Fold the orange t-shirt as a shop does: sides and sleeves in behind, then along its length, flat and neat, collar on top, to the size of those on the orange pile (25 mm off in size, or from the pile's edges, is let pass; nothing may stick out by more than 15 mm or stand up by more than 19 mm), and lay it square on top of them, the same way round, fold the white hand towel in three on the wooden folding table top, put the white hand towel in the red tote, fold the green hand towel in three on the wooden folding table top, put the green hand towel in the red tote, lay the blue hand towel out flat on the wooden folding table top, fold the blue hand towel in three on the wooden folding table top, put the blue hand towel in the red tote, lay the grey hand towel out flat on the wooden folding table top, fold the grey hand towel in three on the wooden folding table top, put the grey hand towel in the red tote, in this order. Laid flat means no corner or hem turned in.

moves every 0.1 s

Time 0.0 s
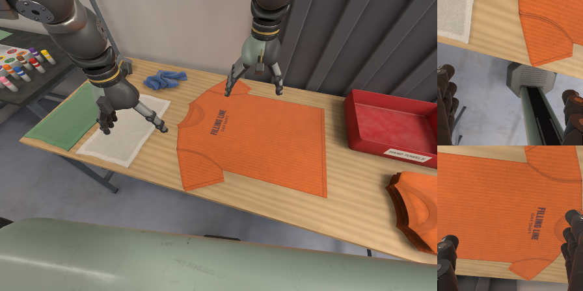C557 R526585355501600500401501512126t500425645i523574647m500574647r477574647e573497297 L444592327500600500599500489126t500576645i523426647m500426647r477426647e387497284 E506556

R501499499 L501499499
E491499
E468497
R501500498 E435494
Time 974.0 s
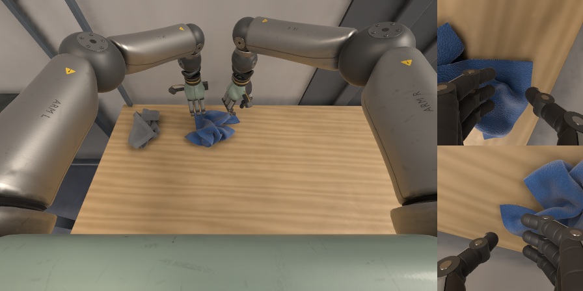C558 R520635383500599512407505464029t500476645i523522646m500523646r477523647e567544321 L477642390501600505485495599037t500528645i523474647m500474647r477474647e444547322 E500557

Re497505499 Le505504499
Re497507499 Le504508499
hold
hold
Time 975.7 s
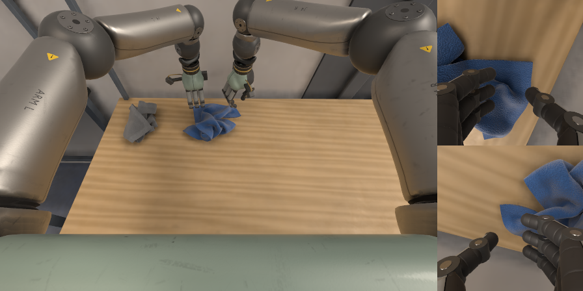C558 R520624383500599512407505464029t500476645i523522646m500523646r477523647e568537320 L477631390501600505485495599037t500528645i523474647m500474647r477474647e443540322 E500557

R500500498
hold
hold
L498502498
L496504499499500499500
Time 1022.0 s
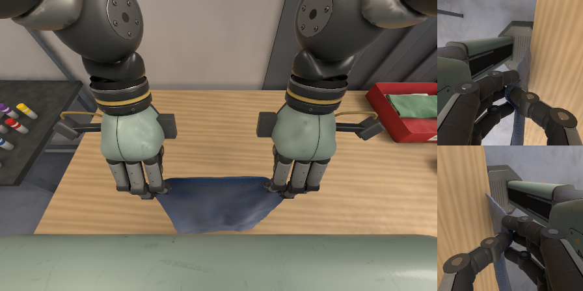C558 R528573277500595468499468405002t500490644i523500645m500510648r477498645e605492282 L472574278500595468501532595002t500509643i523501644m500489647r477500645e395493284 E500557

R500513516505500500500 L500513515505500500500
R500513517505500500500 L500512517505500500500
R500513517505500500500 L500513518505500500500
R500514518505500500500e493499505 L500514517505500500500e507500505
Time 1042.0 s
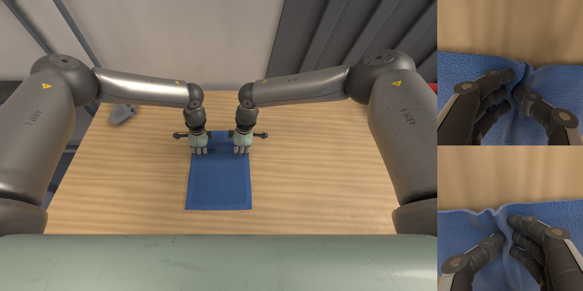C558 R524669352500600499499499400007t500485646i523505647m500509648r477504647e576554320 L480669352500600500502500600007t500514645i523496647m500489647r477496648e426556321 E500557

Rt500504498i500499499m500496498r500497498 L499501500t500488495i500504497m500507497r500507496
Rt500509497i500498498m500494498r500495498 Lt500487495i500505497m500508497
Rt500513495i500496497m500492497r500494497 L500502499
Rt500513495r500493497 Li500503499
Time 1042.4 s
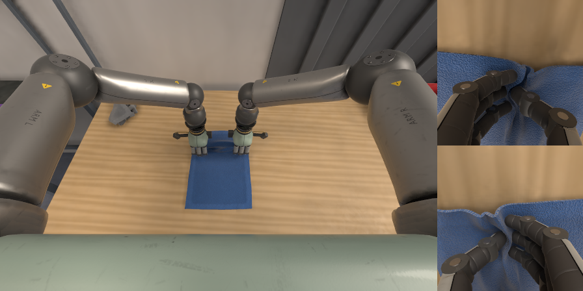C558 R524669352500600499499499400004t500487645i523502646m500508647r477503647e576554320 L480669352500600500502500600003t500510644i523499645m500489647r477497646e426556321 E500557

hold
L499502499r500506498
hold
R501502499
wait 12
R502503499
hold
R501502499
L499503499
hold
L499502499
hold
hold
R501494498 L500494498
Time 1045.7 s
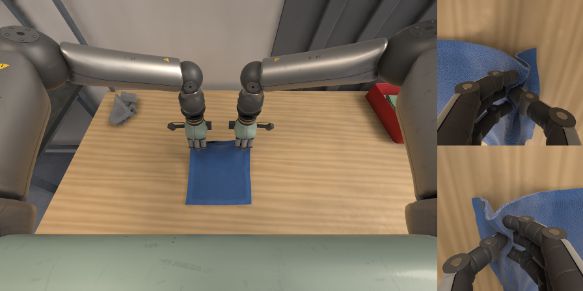C558 R524647346500600501499501400003t500488645i523501645m500509647r477501646e583541318 L480647346499600500501500600002t500509644i523501645m500489647r477498646e420543320 E500557

R500469488 L500470488
R500470487e505481495 L499470487e496478496
R499470486e504481495 L499471486e497469494
R500470485e505482495 L499470485e498471493
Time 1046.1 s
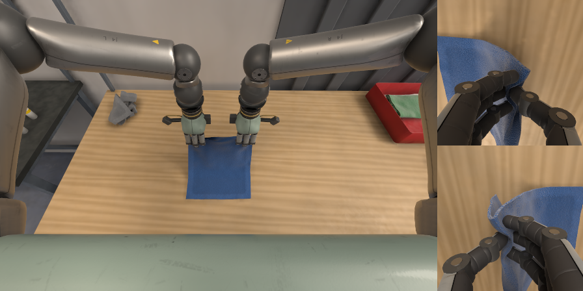C558 R524633341500600501499501400003t500488645i523501645m500509647r477501646e586532316 L480633341500600500501500600002t500509644i523501645m500489647r477498646e417532317 E500557

R500470484e504476493 L500470484
R500471485e501472492 L500471484499500500500
R500472485e502476492 L500471485e498474491
R499471484 L499471485e499472490
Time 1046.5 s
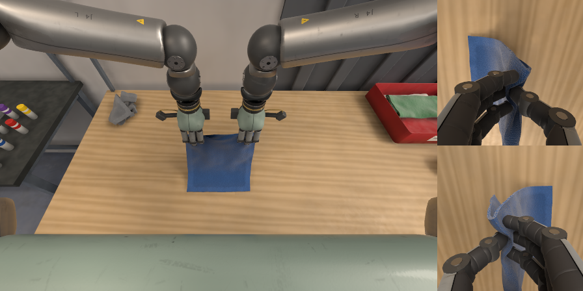C558 R524621334501600501499501400003t500488645i523501645m500509647r477500646e588521312 L480621335500600500501500600002t500509644i523501645m500489647r477498646e415522314 E500557

R500471484e502478490 L500472484
R500471484e501473487 L500472483e496481490
R500472482e502477488 L499472483e499474487
R500474482e504483490 L499473483e499475487
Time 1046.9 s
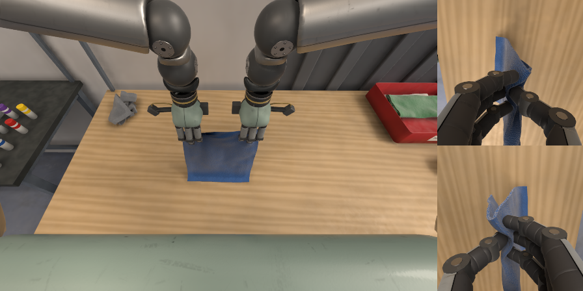C558 R523608328501600501499501400003t500488645i523501645m500509647r477500646e589511307 L480608328500600500501500600002t500509644i523501645m500489647r477498646e414511309 E500557

R500476483 L500476483
R500480485 L500480485
R500483488 L499483489
R500490493 L500490493
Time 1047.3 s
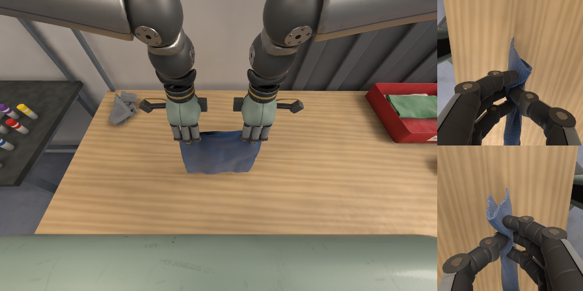C558 R523600322500600501499501400003t500488645i523501645m500509647r477500646e591506303 L480600322500600500501500600002t500509644i523501645m500489647r477498646e412505305 E500557

hold
hold
hold
hold
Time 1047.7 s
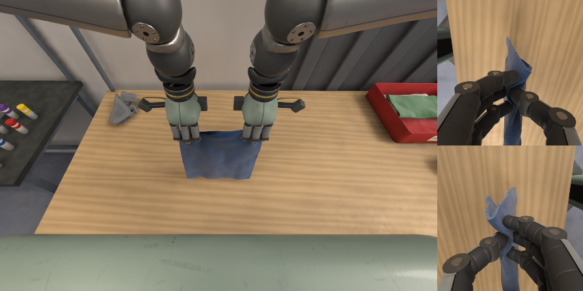C558 R523599321501600500499500400003t500488645i523501645m500509647r477500646e591505303 L480599322500600500501500600002t500509644i523501645m500489647r477498646e412505305 E500557

hold
hold
hold
hold
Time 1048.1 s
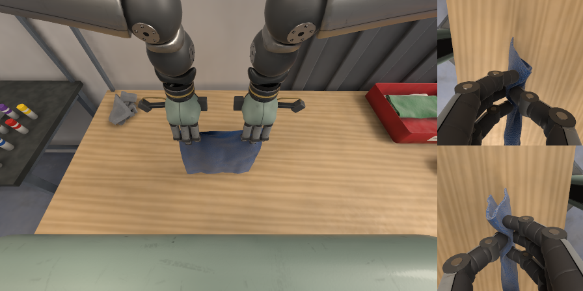C558 R523599321501600500499500400003t500488645i523501645m500509647r477500646e591505303 L480599322500600500501500600002t500509644i523501645m500489647r477498646e412505305 E500557

hold
hold
hold
hold
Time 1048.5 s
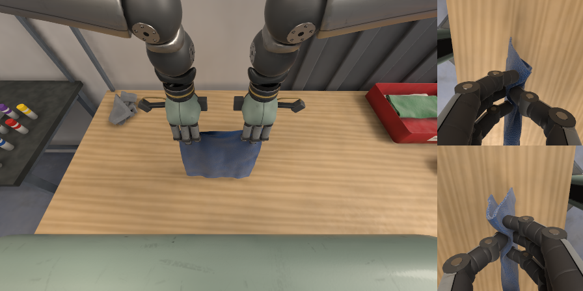C558 R523599321501600500499500400003t500488645i523501645m500509647r477500646e591505303 L480599322500600500501501600002t500509644i523501645m500489647r477498646e412505305 E500557

hold
hold
hold
hold
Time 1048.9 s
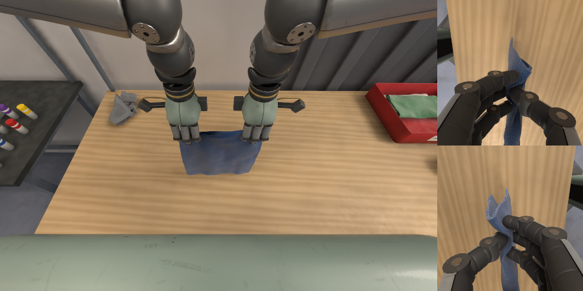C558 R523599321501600500499500400003t500488645i523501645m500509647r477500646e591505303 L480599322500600500501500600002t500509644i523501645m500489647r477498646e412505305 E500557

hold
hold
hold
hold
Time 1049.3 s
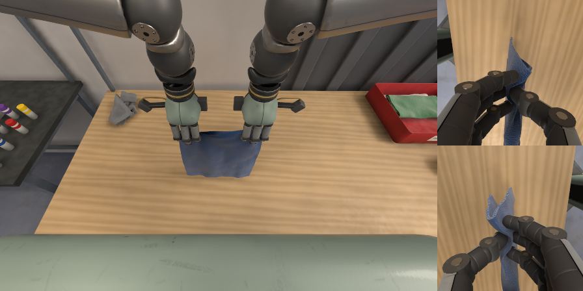C558 R523599321501600500499500400003t500488645i523501645m500509647r477500646e591505303 L480599322500600500501500600002t500509644i523501645m500489647r477498646e412505305 E500557

hold
hold
hold
hold
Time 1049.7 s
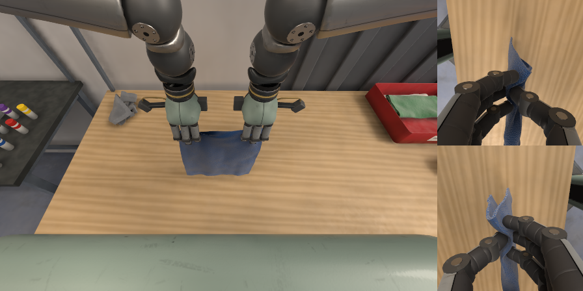C558 R523599321501600500499500400003t500488645i523501645m500509647r477500646e591505303 L480599322500600500501500600002t500509644i523501645m500489647r477498646e412505305 E500557

hold
hold
hold
hold
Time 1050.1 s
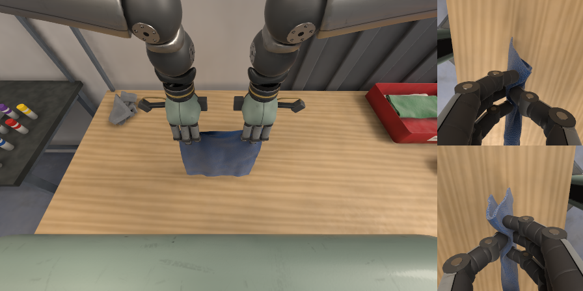C558 R523599321501600500499500400003t500488645i523501645m500509647r477500646e591505303 L480599322500600500501500600002t500509644i523501645m500489647r477498646e412505305 E500557

hold
hold
hold
hold
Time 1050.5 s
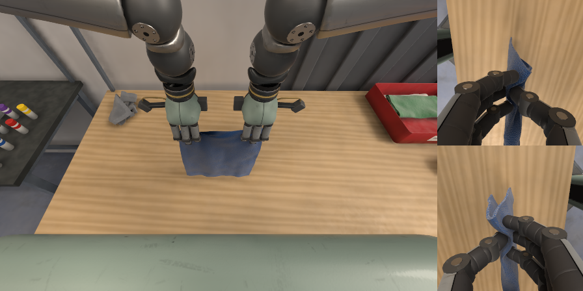C558 R523599321501600500499500400003t500488645i523501645m500509647r477500646e591505303 L480599322500600500501500600002t500509644i523501645m500489647r477498646e412505305 E500557

hold
hold
hold
R499504496 L499504496
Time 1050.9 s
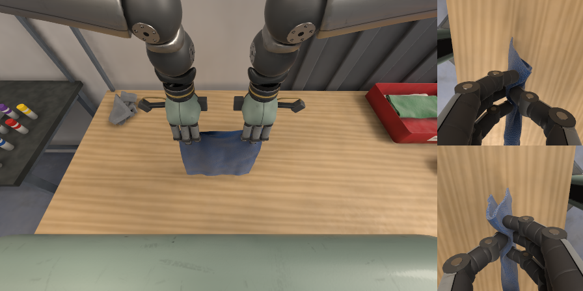C558 R523599321501600500499500400003t500488645i523501645m500509647r477500646e591505303 L480599322500600500501500600002t500509644i523501645m500489647r477498646e412505305 E500557

R499509493 L499509493
R500512491499500501500 L499512491
R500513489 L500513489
R500513486 L500513486
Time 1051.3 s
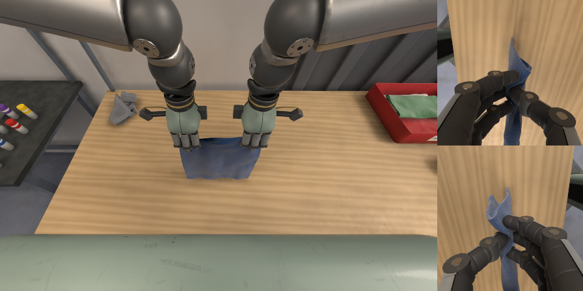C558 R523603319500600500499500400003t500488645i523501645m500509647r477500646e592508304 L480603319500600500501500600002t500509644i523501645m500489647r477499646e412508306 E500557

R500512483499500500500 L499512483499501500500
R499510482498500500500 L499511481498500500500
R499510481498500500500 L499510481498500500500
R500511482498500500500e498505503 L499511482498500500500
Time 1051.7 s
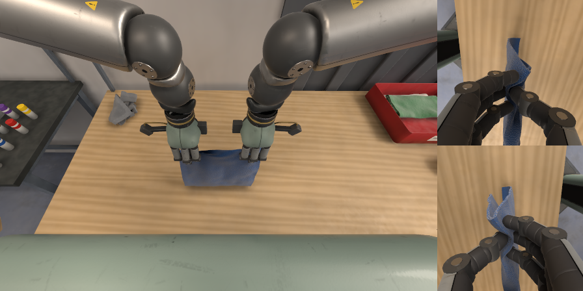C558 R523609311500600497499497400003t500488645i523501645m500509647r477500646e592511306 L480609311500600497502503600002t500509644i523501645m500489647r477499646e411511308 E500557

R500512483497500500500e498505503 L500512482498500500500
R500513483497500500500 L500513483497500500500e503506504
R500514483498500500500 L500513484497500500500
R500514483498500500500 L500514484498500500500
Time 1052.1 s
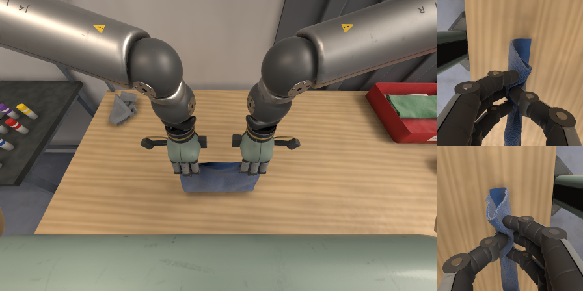C558 R523615304500600494499494400003t500488645i523501645m500509647r477500646e590514308 L480615304500600494502506600002t500509644i523501645m500489647r477499646e413513310 E500557

R500514484497501500500 L499514483498500500500
R500514484497500500500 L499514484497500500500
R500514484498500500500 L499514484497500500500
R500514484498500500500 L499514484498500500500
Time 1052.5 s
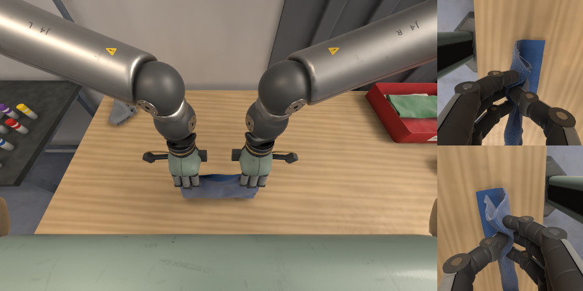C558 R523621298500600490499490401003t500488645i523501645m500509647r477500646e589519311 L480621299500600490502510600002t500509644i523501645m500489647r477499646e414518313 E500557

R500514484498500500500 L500514484498500500500
R500514484497500500500 L500514483497500500500
R500514484497500500500 L500514484497500500500
R500514484498500500500 L499514484498500500500
